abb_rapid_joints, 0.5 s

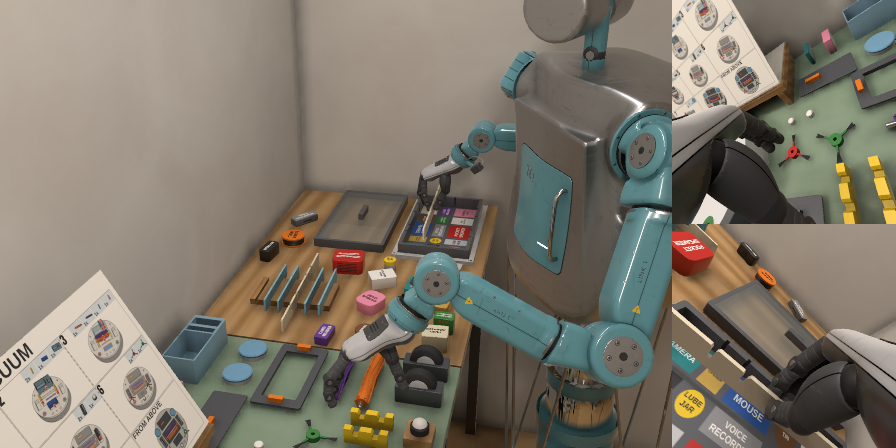R joints -52 11 52 127 48 -47 -2, 159 -521 855, 5 -4 -100, 88 -47 7, 0, tips 15 39 124, 24 53 126, 6 54 125. L joints 27 25 -20 107 17 -84 25, 523 238 907, 0 0 -100, -100 0 0, 96, tips 15 12 123, 21 -106 124, 4 -106 125. Torso joints 345. Base. Camera 758 1203 1668, -18 -89 -43, -98 21 -3
T_ROB_R: MoveAbsJ [-51.9,11.2,51.7,127.0,47.6,-47.2,-2.3], vmax, fine, tool0;
T_ROB_R: g_MoveTo 0.0;
T_ROB_R: Set_thumb [15.0,39.3,124.0];
T_ROB_R: Set_index [23.8,53.5,125.7];
T_ROB_R: Set_middle [6.4,54.0,125.4];
T_ROB_L: MoveAbsJ [27.2,25.1,-19.5,107.1,17.4,-83.5,24.6], vmax, fine, tool0;
T_ROB_L: g_MoveTo 96.0;
T_ROB_L: Set_thumb [15.2,12.0,123.1];
T_ROB_L: Set_index [21.2,-105.6,124.2];
T_ROB_L: Set_middle [4.1,-106.2,125.3];
Set_torso [344.9];
Set_base [0.0,0.0,0.0];

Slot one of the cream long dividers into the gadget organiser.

T_ROB_R: MoveAbsJ [-50.5,9.0,50.4,126.7,44.4,-45.3,-2.7], vmax, fine, tool0;
T_ROB_R: Set_thumb [16.2,49.6,120.3];
T_ROB_R: Set_index [22.5,47.7,123.7];
T_ROB_R: Set_middle [6.0,49.1,123.2];
Set_base [0.0,0.1,0.0];
